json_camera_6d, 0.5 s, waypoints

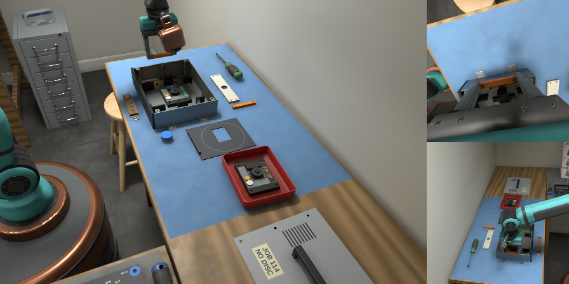R -173 -297 1143, -2 74 67, 92 -24 30, 77. Camera 633, 3 -74 -67
{"arm": {"position": [-0.173, -0.297, 1.143], "rotation": [-0.381, -0.628, 0.679, 0.924, -0.239, 0.297], "gripper": 0.077}}

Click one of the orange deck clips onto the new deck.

{"arm": {"position": [-0.137, -0.215, 1.087], "rotation": [-0.373, -0.629, 0.682, 0.928, -0.235, 0.290], "gripper": 0.067}}
